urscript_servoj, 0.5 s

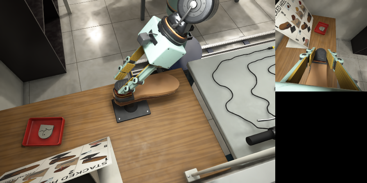R joints 32 42 106 -74 32 -58, 670 -611 995, 0 -61 -79, -100 0 0, 49. Torso joints 154. Camera 1012 -660 1555, -46 14 -88, 28 96 1
servoj([0.5651, 0.7291, 1.8456, -1.2856, 0.5644, -1.0139])
rq_move(184)
set_torso([0.154])

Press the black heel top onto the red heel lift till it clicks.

servoj([0.5643, 0.7409, 1.8473, -1.3063, 0.5612, -0.9884])
rq_move(200)
